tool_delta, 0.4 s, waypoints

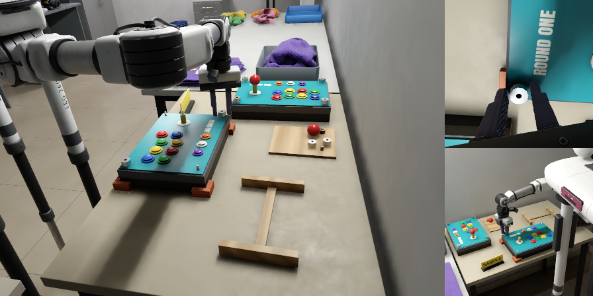R -29 406 863, 0 100 -1, -100 0 -9, 28. Base. Camera 480, -4 52 85, 100 7 0

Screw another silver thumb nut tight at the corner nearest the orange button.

R499499501500500481506 B500500500
